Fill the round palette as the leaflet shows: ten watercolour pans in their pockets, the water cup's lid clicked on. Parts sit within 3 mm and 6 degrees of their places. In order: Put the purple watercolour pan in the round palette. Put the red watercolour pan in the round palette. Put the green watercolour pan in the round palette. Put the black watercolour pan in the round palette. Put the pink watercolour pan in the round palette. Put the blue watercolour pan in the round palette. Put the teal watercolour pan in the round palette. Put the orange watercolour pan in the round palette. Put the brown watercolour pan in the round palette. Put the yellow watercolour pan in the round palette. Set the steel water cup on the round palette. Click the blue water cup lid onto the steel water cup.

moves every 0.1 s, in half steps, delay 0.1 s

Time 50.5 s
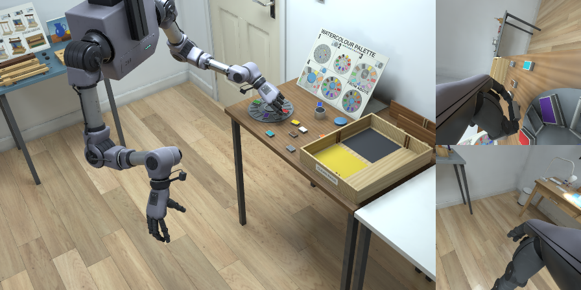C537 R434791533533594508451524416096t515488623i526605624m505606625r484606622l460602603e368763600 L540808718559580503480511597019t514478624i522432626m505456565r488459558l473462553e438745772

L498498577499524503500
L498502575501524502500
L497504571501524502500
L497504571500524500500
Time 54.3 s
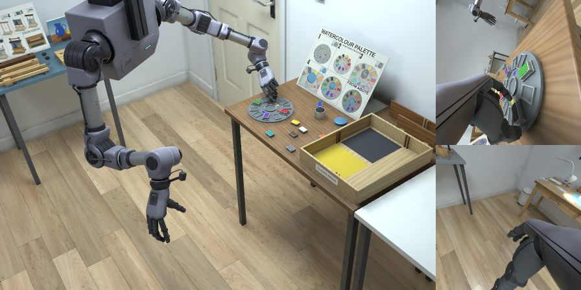C537 R434791533533594508451524416096t515488623i526605624m505606625r484606622l460602603e368763600 L538813754554581479520512597035t515488624i524419626m505457571r489460563l473462557e456725783

L526486464495476510500m500500502
L528484444496470512500l500500501
L527482430494468515500m500500501r500500501
L523480425494470513500
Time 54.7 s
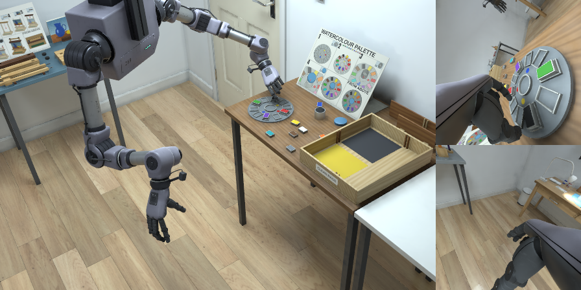C537 R434791533533594508451524416096t515488623i526605624m505606625r484606622l460602603e368763600 L543810748551585485504516599034t515487624i523420626m505457574r489459566l473463559e456726783

L520478417494470513500
L520478415494468513500
L519478411494468513500
L519478411493468511500
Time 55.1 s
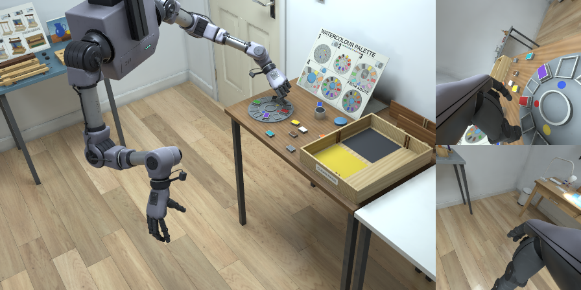C537 R434791533533594508451524416096t515488623i526605624m505606625r484606622l460602603e368763600 L548805730544589492478519596034t515487624i523420626m505457574r489460566l473463559e452736777

L518478409494468513500
L517478408496468512500
L517480406496468512500
L515480406496468512500
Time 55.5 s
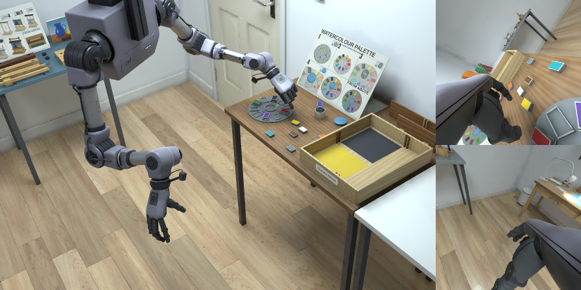C537 R434791533533594508451524416096t515488623i526605624m505606625r484606622l460602603e368763600 L552801711537593497456520587034t515487624i523420626m505457574r489460566l473463559e450750759

L513480407494468513500
L512480405494468513500
L513480401496468512500
L510480399496470514500
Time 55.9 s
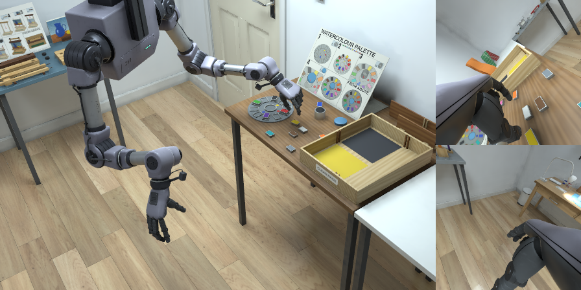C537 R434791533533594507451524416096t515488623i526605624m505606625r484606622l460602603e368763600 L554797691528596500435519574034t515487624i523420626m505457574r489460566l473463559e451759734

L510480397496470514500
L510480397496470512500
L508480394496468512500
L506480394494468513500
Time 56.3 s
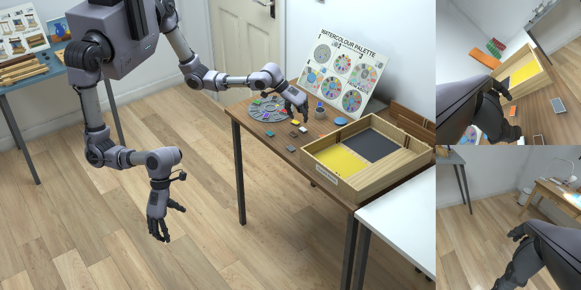C537 R434791533533594507451524416096t515488623i526605624m505606625r484606622l460602603e368763600 L556793670519598501419515557034t515487624i523420626m505457574r489460566l473463559e454759708

L504480389494468515500
L502480387496470512500
L499482391496472512500
L496484400496474512500
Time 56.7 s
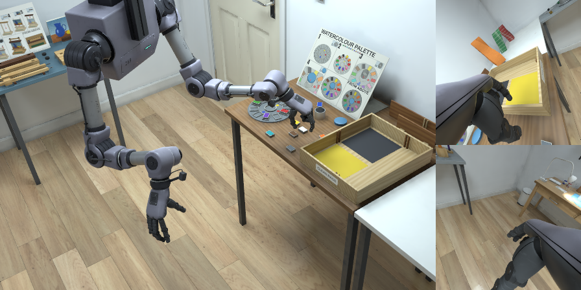C537 R434791533533594507451524416096t515488623i526605624m505606625r484606622l460602603e368763600 L557789647509600500407508537034t515487624i523420626m505457574r489460566l473463559e457752685

L496488419497478510500
L495490441497486505500
L493496462
L494498477
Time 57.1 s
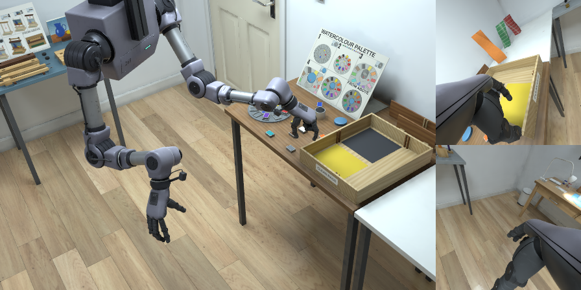C537 R434791533533594507451524416096t515488623i526605624m505606625r484606622l460602603e368763600 L556786633503600499403503524034t515487624i523420626m505457574r489460566l473463559e459746676

L497500491500500500500
hold
L500500500
hold
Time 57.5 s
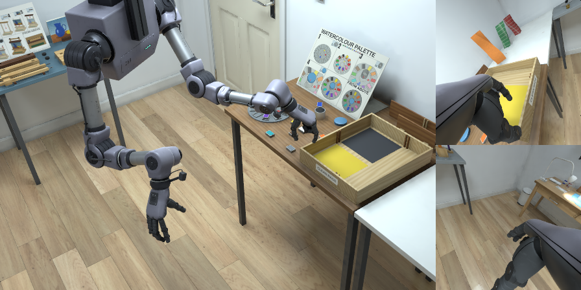C537 R434791533533594508451524416096t515488623i526605624m505606625r484606622l460602603e368763600 L555786630503600499403503524034t515487624i523420626m505457574r489460566l473463559e459744674

hold
B501499502
B506495509
B513488519
B522481530
B529474540
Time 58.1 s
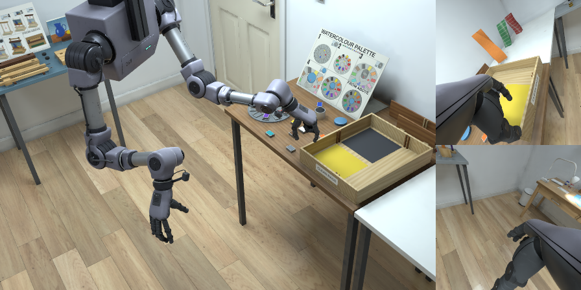C537 R441791531533594509454524414096t515488623i526605624m505606625r484606622l460602603e374763593 L558786632503600499402503520034t515487624i523420626m505457574r489460566l473463559e461745672

B536470549
B542465558
B547462564
B550459568
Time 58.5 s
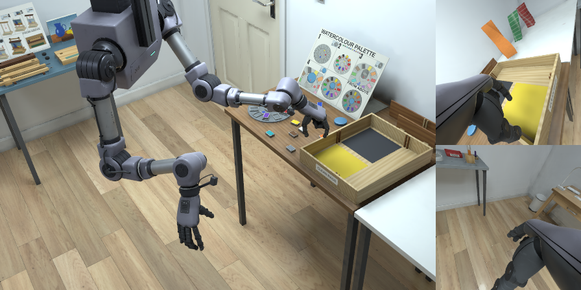C537 R469791521531594513467524409096t515488623i526605624m505606625r484606622l460602603e395763572 L570786638503600499400503506034t515487624i523420626m505457574r489460566l473463559e469745663

B554456573
B555455576
B556454577
B557454577
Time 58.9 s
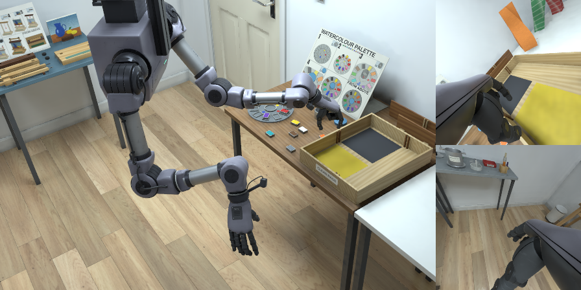C537 R505791516528594519484524404096t515488623i526605624m505606625r484606622l460602603e419763554 L583786649503600499401503488034t515487624i523420626m505457574r489460566l473463559e477745656

B554457573
B552458571
B548461566
B543465559
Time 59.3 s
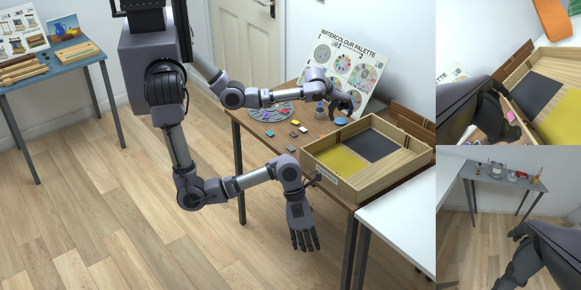C537 R553791519523594525507524403096t515488623i526605624m505606625r484606622l460602603e465763535 L598786667503600500407503464034t515487624i523420626m505457574r489460566l473463559e494745648

B538468553
B531473544
B524479534
B517485523
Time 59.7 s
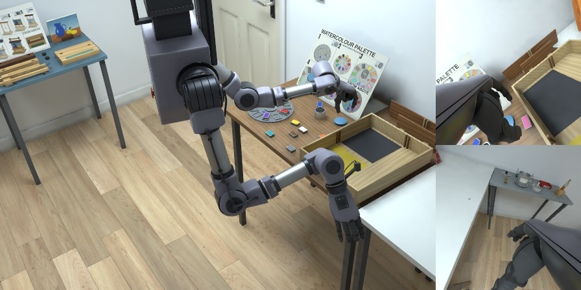C537 R581791526519594528521524405096t515488623i526605624m505606625r484606622l460602603e489763529 L604786679503600501413503451034t515487624i523420626m505457574r489460566l473463559e503745646

B510491514
hold
hold
hold
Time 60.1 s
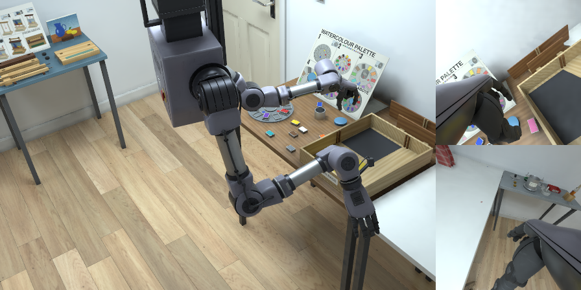C537 R588791528518594529525524406096t515488623i526605624m505606625r484606622l460602603e494763529 L605786682503600501415503448034t515487624i523420626m505457574r489460566l473463559e505745646

hold
hold
hold
L501518502493500498500
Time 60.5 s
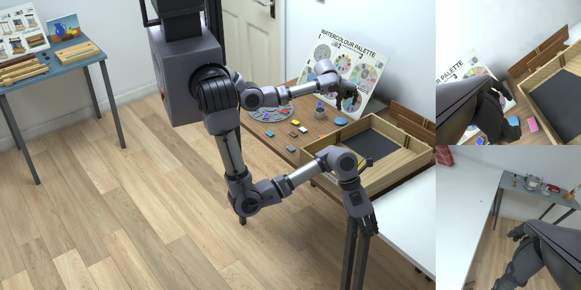C537 R587791528518594529525524406096t515488623i526605624m505606625r484606622l460602603e493763529 L605786682503600501415503448034t515487624i523420626m505457574r489460566l473463559e505745646

L501542504487500494500
L501572508483500493500
L503590509480500492500
L505596509478500491500
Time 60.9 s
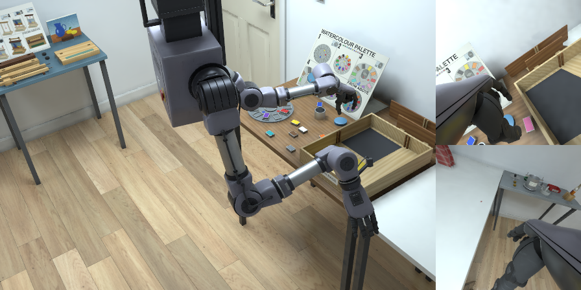C537 R587791528518594529525524406096t515488623i526605624m505606625r484606622l460602603e494763529 L605794683506600494415502448034t515487624i523420626m505457574r489460566l473463559e504746649

L504586507478498491500
L502566506483498493500
L501542504490500495500
L501526504
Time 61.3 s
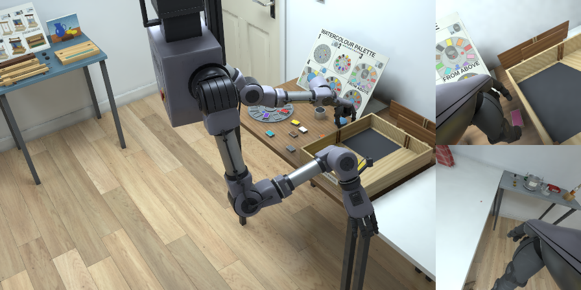C537 R587791528518594529525524406096t515488623i526605624m505606625r484606622l460602603e494763529 L606812683512597479415499448034t515487624i523420626m505457574r489460566l473463559e506744656

L501512502
L502504499
hold
hold
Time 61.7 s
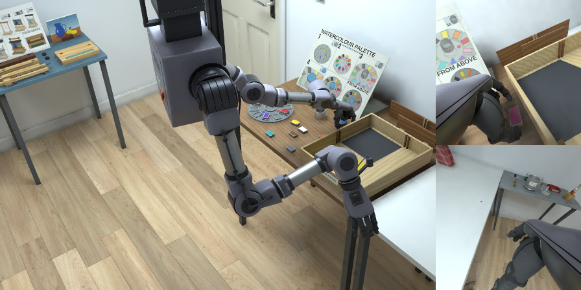C537 R587791528518594529525524406096t515488623i526605624m505606625r484606622l460602603e494763529 L606815684512597478415499448034t515487624i523420626m505457574r489460566l473463559e507743657

hold
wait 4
L497510499t500497500i500503500
L497520499497498499500t500495500i499505500
L498522501
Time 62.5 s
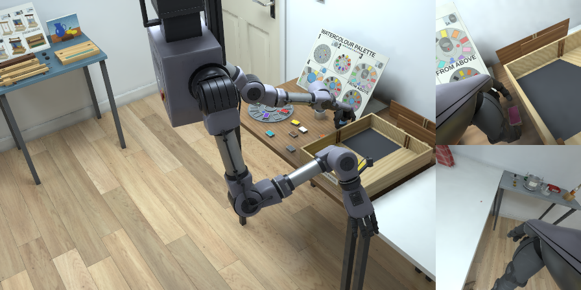C537 R587791528518594529525524406096t515488623i526605624m505606625r484606622l460602603e494763529 L606817683513596477415499447030t515485624i523423626m505457574r489460566l473463559e507743657

L499514503t500496500i500505500
L500506500t500496500i500505500
Li500505500
Lt500496500i500505500
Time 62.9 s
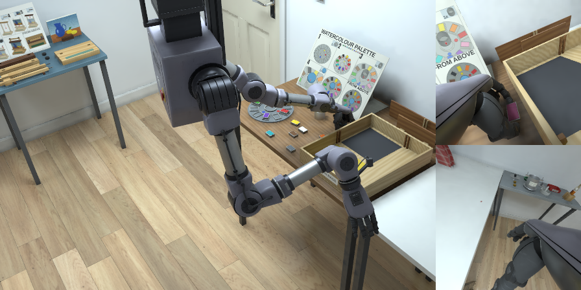C537 R587791528518594529525524406096t515488623i526605624m505606625r484606622l460602603e494763529 L606819683513596477415499447023t515480624i523429626m505457574r489460566l473463559e508742657

Lt500496500i500505500
Lt500496500i500505500
Lt500498500i500503499
Lt501494499i500507498m500500497r500500497l500500498
L500498500t501493499
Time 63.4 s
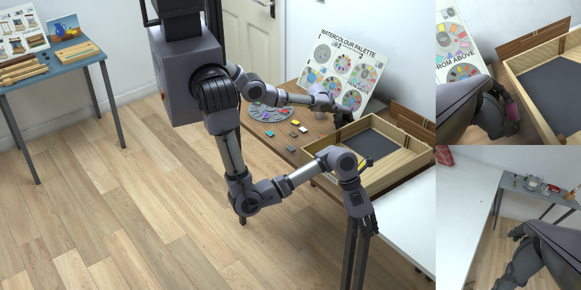C537 R587791528518594529525524406096t515488623i526605624m505606625r484606622l460602603e494763529 L606819683513596477415499447020t515479625i522432626m505457574r489460566l473463559e508742657

L500484500t501492498i499508498m500500497r500500497l500500497
L498472501500498500500m500500497r500500497
L487470506500490500500m500500497r500500497l500500498
L473476513500478500500m500500497l500500498
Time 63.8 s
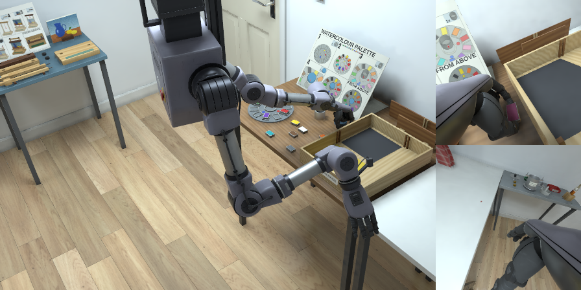C537 R587791528518594529525524406096t515488623i526605624m505606625r484606622l460602603e494763529 L606815684514596477416499446019t515478624i522432625m505456570r489460562l473462556e504745656

L453480522500468500500m500500497r500500497l500500498
L436480528500462500500
L427484533500458500500m500500497r500499498l500499498
L427488535501458502500
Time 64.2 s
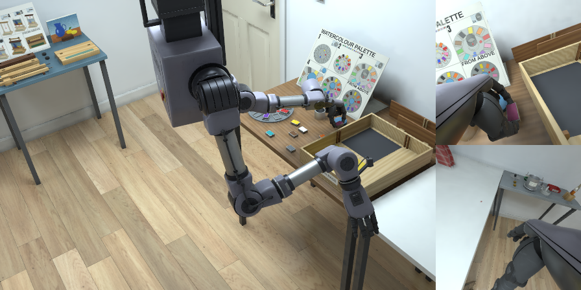C537 R587791528518594529525524406096t515488623i526605624m505606625r484606622l460602603e494763529 L595810688519596481431499428019t515478624i522432625m505456567r489460559l473462554e492754651

L429490535501458502500
L429492535500460500500m500499499r500499499l500499499
L427496535500460500500
L427498535501458502500
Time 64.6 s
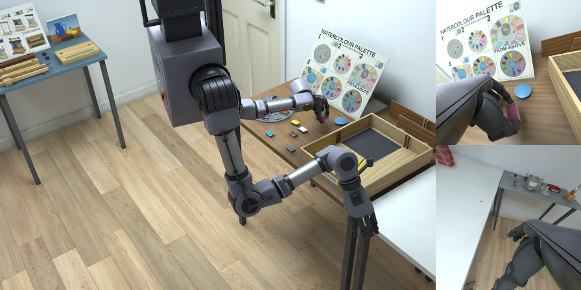C537 R587791528518594529525524406096t515488623i526605624m505606625r484606622l460602603e494763529 L583808694523596486451499413019t515478624i522432625m505456565r488458558l473461553e483758649

L431498534501458502500
L431498534501458502500
L429502535500460500500
L429504535500460500500
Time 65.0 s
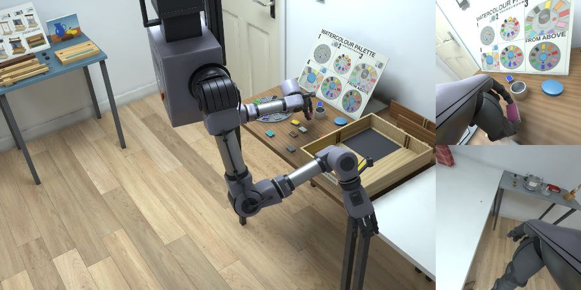C537 R587791528518594529525524406096t515488623i526605624m505606625r484606622l460602603e494763529 L566808703526596494482499402019t515478624i522432625m505455564r488458557l472461552e473762649

L429504535501458502500
L431506532501460502500
L429508533501460502500
L431512534501460502500
